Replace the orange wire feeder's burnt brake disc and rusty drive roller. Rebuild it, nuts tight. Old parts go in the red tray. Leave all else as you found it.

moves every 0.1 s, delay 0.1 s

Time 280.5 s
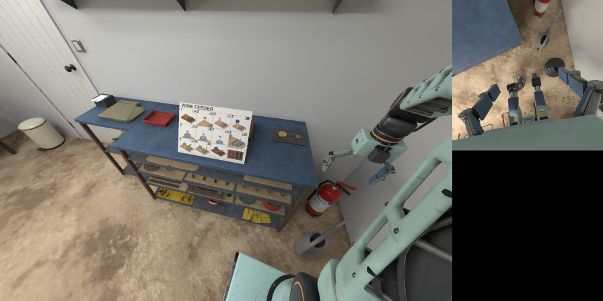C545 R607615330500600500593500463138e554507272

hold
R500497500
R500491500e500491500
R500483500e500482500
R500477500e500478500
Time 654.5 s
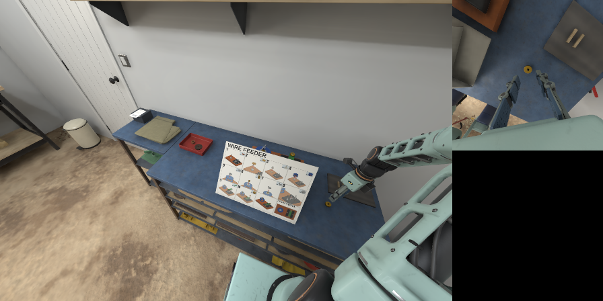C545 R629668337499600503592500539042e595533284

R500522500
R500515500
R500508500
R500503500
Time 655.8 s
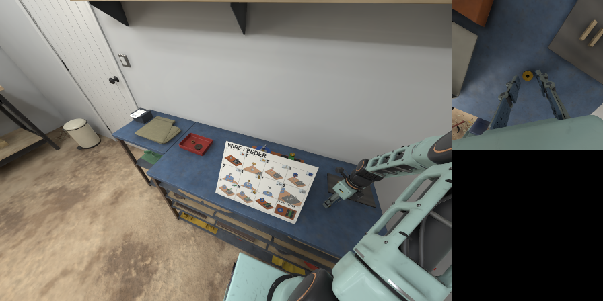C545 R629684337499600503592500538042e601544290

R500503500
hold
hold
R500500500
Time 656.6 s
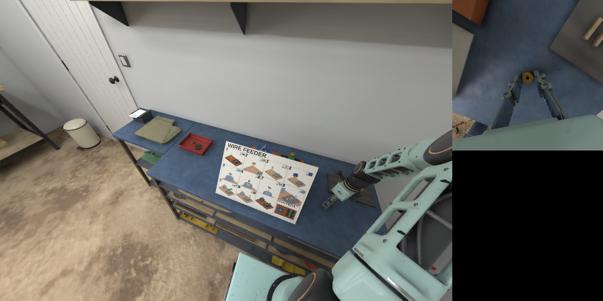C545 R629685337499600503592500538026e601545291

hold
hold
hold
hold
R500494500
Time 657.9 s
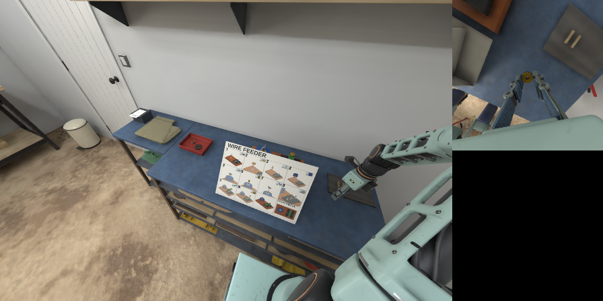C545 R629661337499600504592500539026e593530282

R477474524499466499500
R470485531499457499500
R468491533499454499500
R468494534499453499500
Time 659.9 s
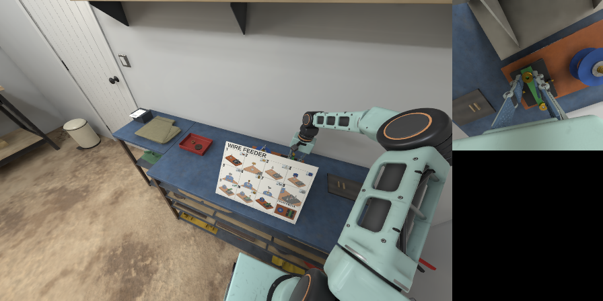C545 R587659380498600497416500555026e590548304

R500502500
R500504500
R500505500
R500504500
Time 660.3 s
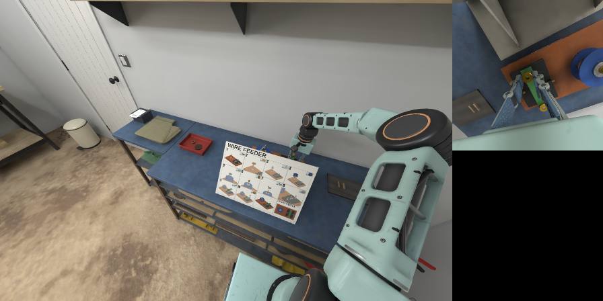C545 R587661380498600497416500555026e590549305

R500504500
R500504499
R500503499
R501503500
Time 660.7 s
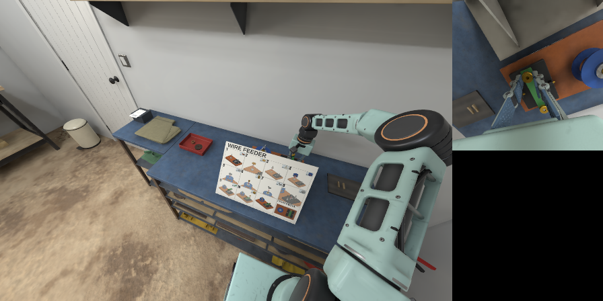C545 R587662380498600497416500555026e590550305

hold
hold
hold
R500501500
R500503500
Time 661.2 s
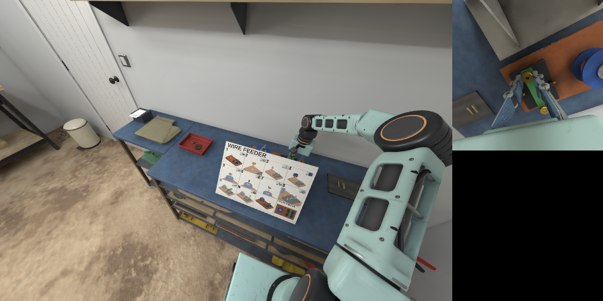C545 R587663380498600497416500555026e591550305

R500504500
R500503500
hold
R500501500500501500500
R500501500500509500500
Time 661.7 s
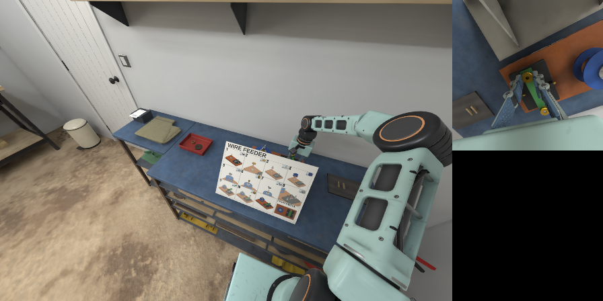C545 R587664380498600497416500555026e591551306

R500501500500519500500
R500501500499534499500
R499501500498548498500
R499501500498553498500
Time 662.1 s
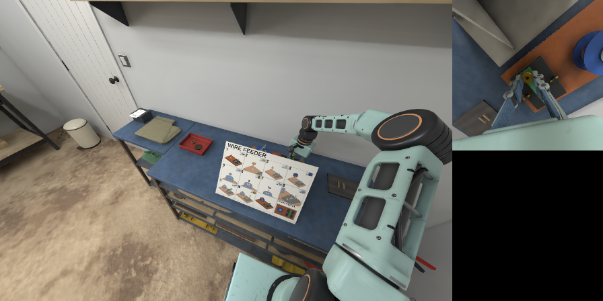C545 R587664380497600497445501583026e587548307

R499501501498554498500
R499501501498555498500
R499501501498554498500
R499501502498555498500
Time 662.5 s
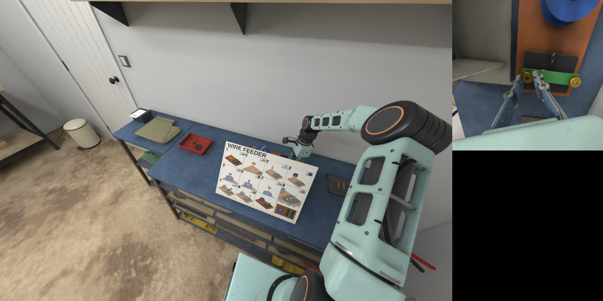C545 R587664380498600498524503597026e581545309

R499501502498555499500
R499501502498554499500
R499501503498555499500
R499501503499554498500
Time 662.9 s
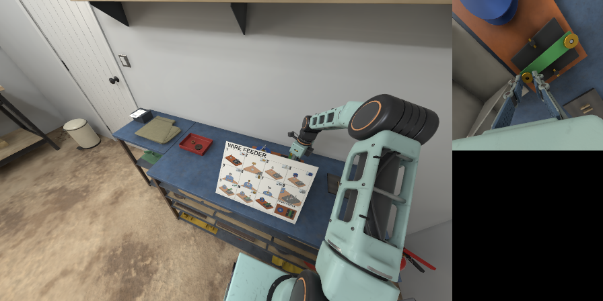C545 R587664380498600497588504548026e574544312

R499501503499555498500
R500501503499554498500
R500501503499555498500
R500501503499556498500
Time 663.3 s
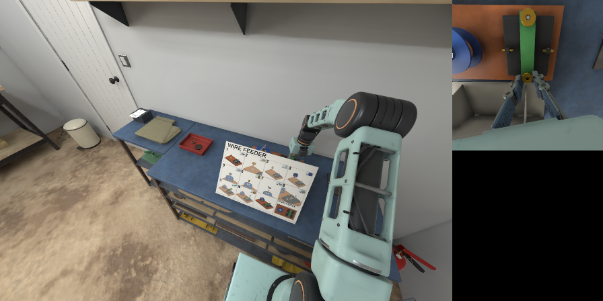C545 R587664380497600496594501467026e567543315

R500501503499555498500
R500501503499554497500
R501501503499554497500
R501501502499554497500
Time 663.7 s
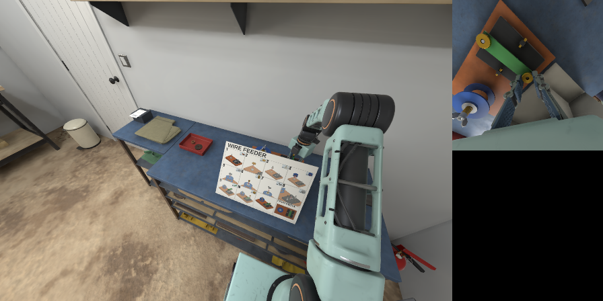C545 R587664380497600497547499412026e561543317

R501501502498556498500
R501501502498555498500
R500501501498555498500
R500501501498555498500
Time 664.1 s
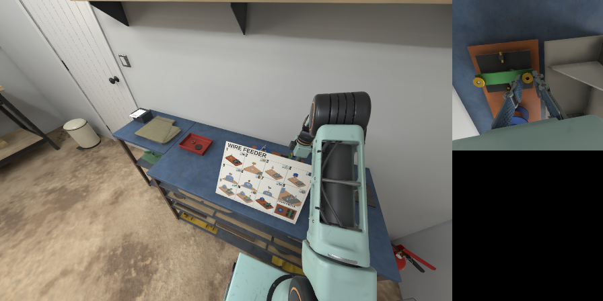C545 R587664380497600498457497410026e553545319

R500501501497555498500
R500501501497555498500
R500501500498552498500
R500501500499541499500
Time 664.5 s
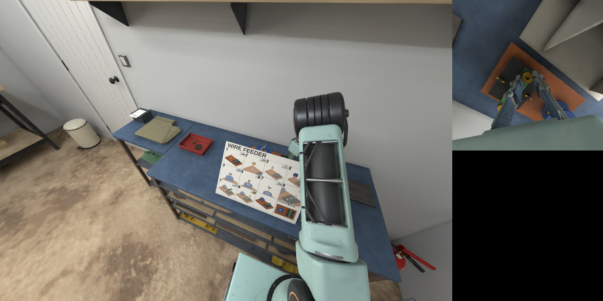C545 R587664380498600497408497461026e547547321

R499501500499526499500
R499501500499513499500
hold
hold
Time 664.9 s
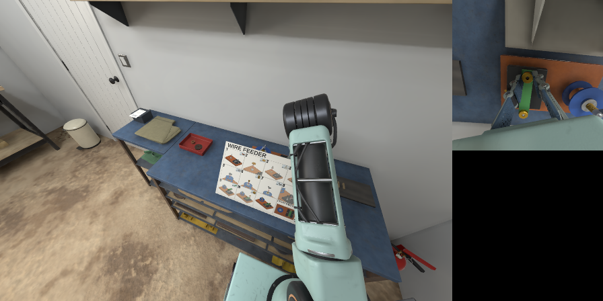C545 R587664380498600497400498505026e544549323

R499501500500500500511
hold
hold
hold
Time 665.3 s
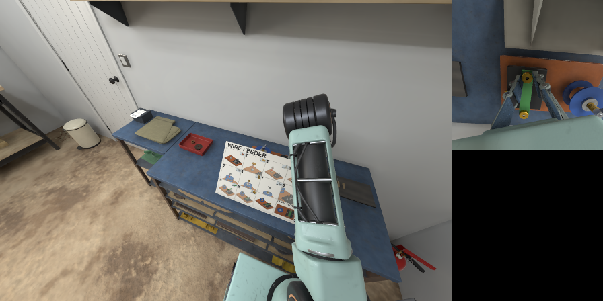C545 R587665380498600497400498506032e544549323

R501499500500498500500
R500499500500491500500
R500500500501481500500
R501500500501465501500
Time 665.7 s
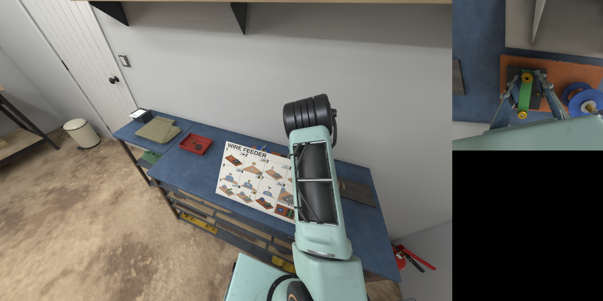C545 R587665380498600497400498500037e544549323

R501500499501452501500
R500500500501446501500
R499500500501445502500
R500500500501446502500
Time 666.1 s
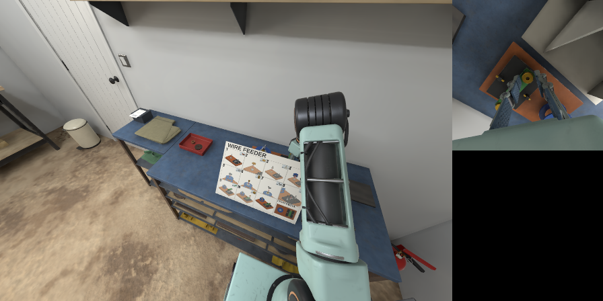C545 R587665380498600497429497430037e551546320

R501500500501446502500
R501499500501445502500
R500499500501445502500
R500500500501445501500
